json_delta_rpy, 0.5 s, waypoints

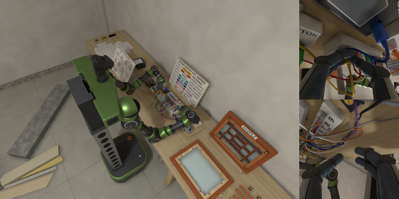R 504 -201 163, -26 57 -78, -62 -71 -32, 23, tips 0 -20 146, 12 19 147, -12 19 146. L 595 139 66, -35 -62 -71, 67 -69 28, 0, tips 0 7 143, 12 2 142, -12 -13 147. Base. Camera -105 -755 1360, 33 52 -79, 85 -53 0

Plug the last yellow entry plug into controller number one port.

{"right": {"position": {"x": 1.2, "y": 0.2, "z": -0.3}, "rotation": {"roll": -0.1, "pitch": 0.1, "yaw": 0.0}, "thumb": {"thumb_x": 0.0, "thumb_y": -0.3, "thumb_z": 0.2}, "index": {"index_x": 0.0, "index_y": -0.1, "index_z": 0.0}, "middle": {"middle_x": 0.0, "middle_y": 0.1, "middle_z": -0.2}}, "left": {"position": {"x": 0.7, "y": 0.3, "z": 1.8}, "rotation": {"roll": 0.3, "pitch": 0.1, "yaw": 0.0}, "thumb": {"thumb_x": 0.0, "thumb_y": -21.9, "thumb_z": -11.9}, "index": {"index_x": 0.0, "index_y": 9.2, "index_z": -4.9}, "middle": {"middle_x": 0.0, "middle_y": 24.7, "middle_z": -10.9}}, "base": {"forward": 0.1, "left": 0.0, "turn_left": 0.0}}
